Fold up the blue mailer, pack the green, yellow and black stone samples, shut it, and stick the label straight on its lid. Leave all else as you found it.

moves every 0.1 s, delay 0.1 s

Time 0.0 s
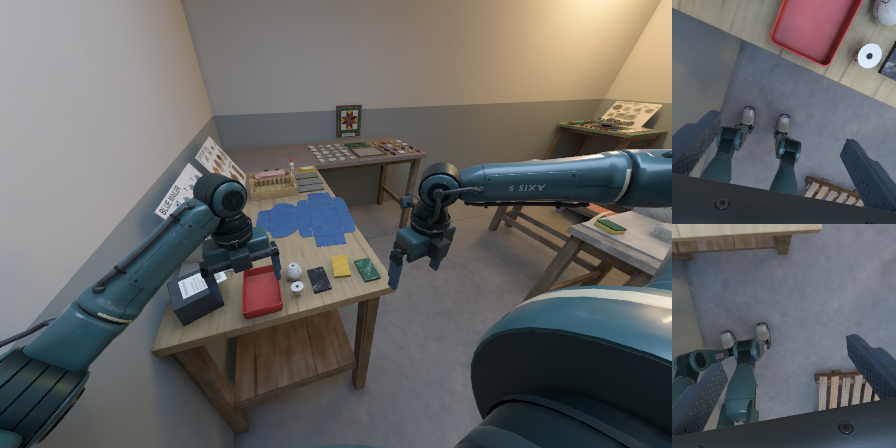C534 R546594336501600500589499545110e611524302 L456596331500600500589500546110e419571273 E472534

hold
E510501
E535503
E568506
E595509
E605510
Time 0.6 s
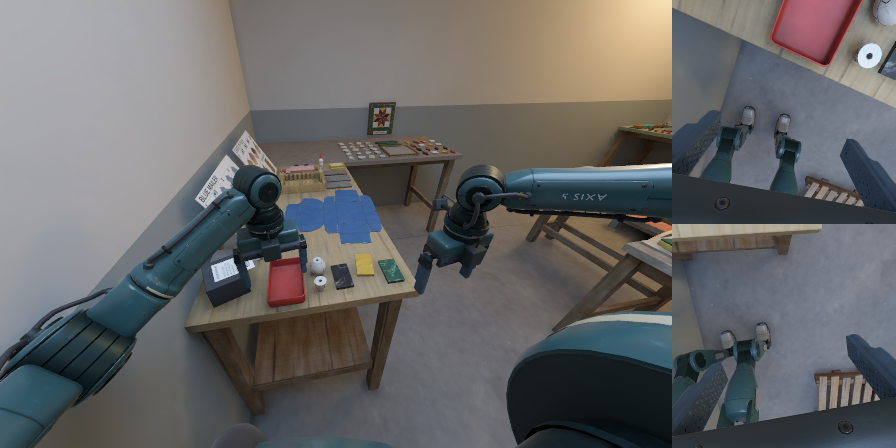C535 R570593323501600500597499523110e625523275 L481595339500600500597500524110e432570291 E486535

E594509
E565506
hold
hold
hold
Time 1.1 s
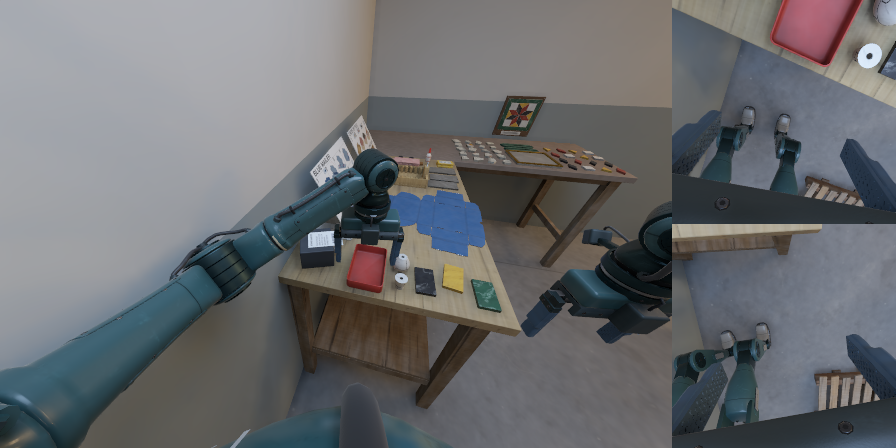C537 R598592295501600500599499489110e634523230 L520595339500600500599500490110e457570311 E505537

hold
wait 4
B500498501
B500495502
B500493504
B500491505
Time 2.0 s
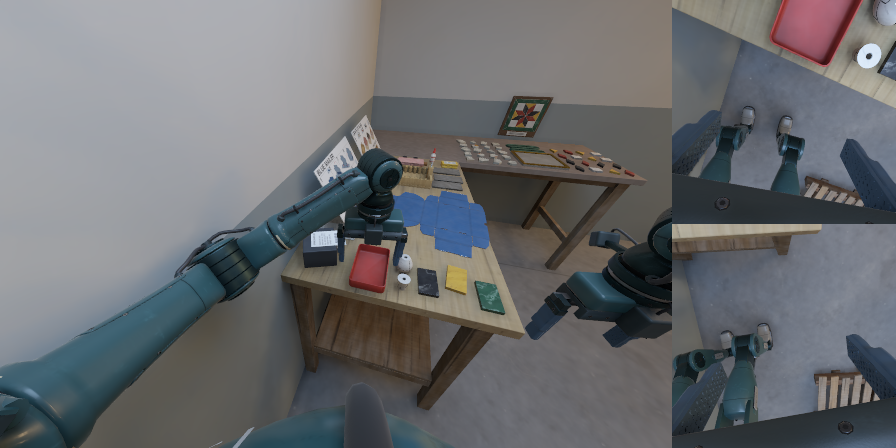C537 R599592294501600500599499488110e634523230 L520595339500600500599500489110e458570311 E506537

B499490506
B499488506
B499486507
B500483509
B500482510
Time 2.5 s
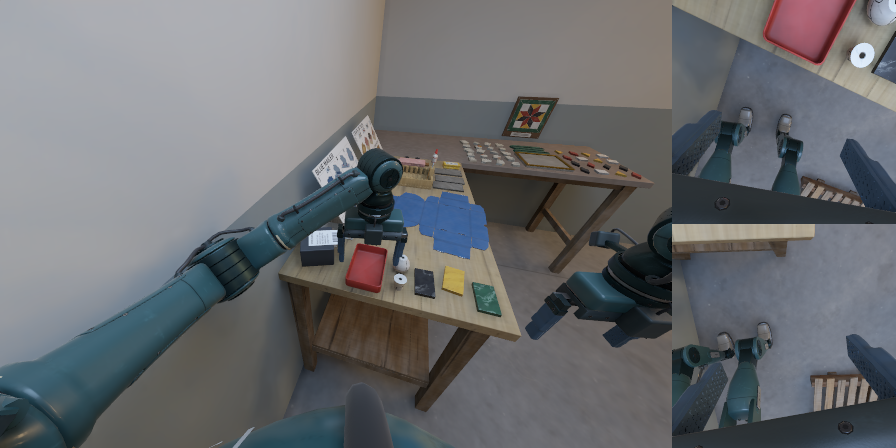C537 R599592294501600500599499488110e635523230 L520595339500600500599500489110e458570311 E506537

B499480511
B499478511
B499477512
B499475513
B499473514
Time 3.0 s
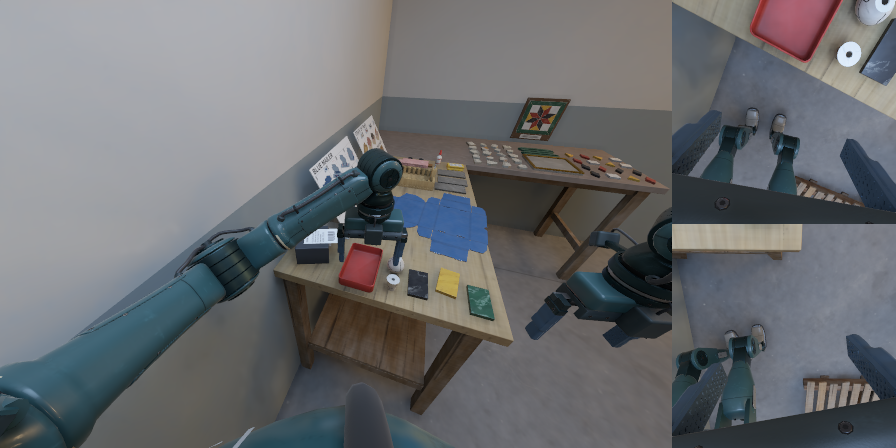C537 R599592294501600500599499488110e635523230 L520595339500600500599500489110e459570311 E506537

B500472515
B500471516
B499469517
B499468517
B499467518
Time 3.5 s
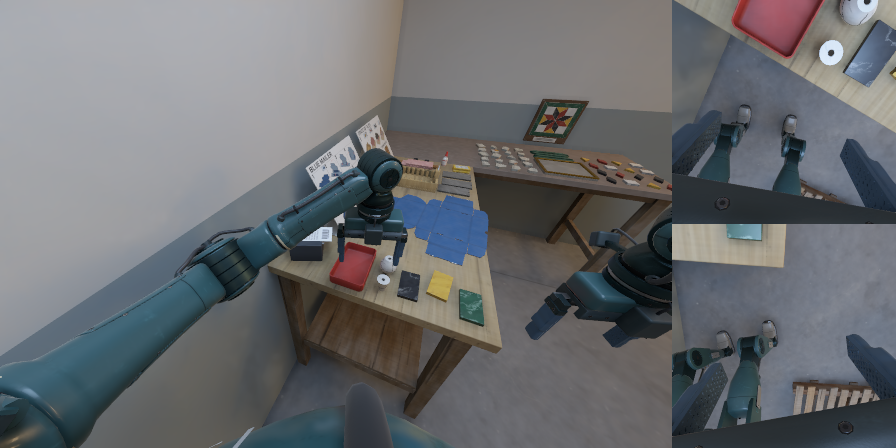C537 R599592294501600500599499488110e636523230 L520595339500600500599500489110e459570310 E506537

B499466518
B499464519
B499463519
B499463520
B499463520
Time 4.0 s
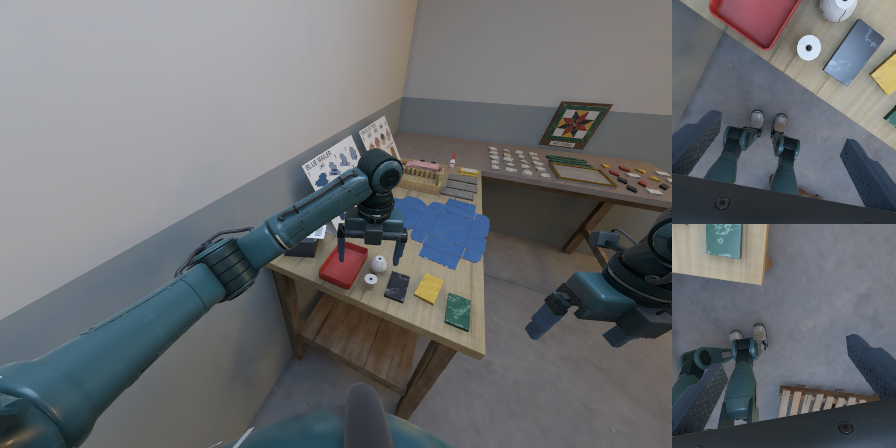C537 R599592294501600500599499488110e636523231 L520595339500600500599500489110e459570310 E506537

B499462520
B499461521
B499460521
B499460521
B500460521
